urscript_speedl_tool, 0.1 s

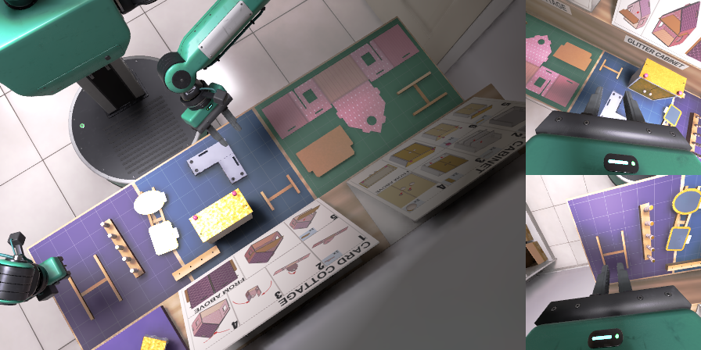R -489 1092 -27, 0 100 1, 85 0 53, 15. L -85 1045 315, 49 77 -42, -64 -2 -77, 40. Base. Camera 1288, 0 98 20, 100 0 0

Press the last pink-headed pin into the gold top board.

halt
